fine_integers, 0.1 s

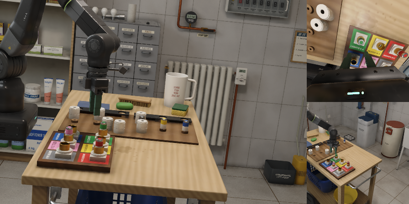R 423 -269 976, 0 -1 -100, 36 -93 1, 40. Base. Camera 502 -1957 1447, 7 97 -24, 99 -4 10
42310,-26929,97603,30818,5680,-8,4020,0,0,0

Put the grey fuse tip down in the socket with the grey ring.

45906,-22566,97637,30369,8105,8,4020,-5,0,0
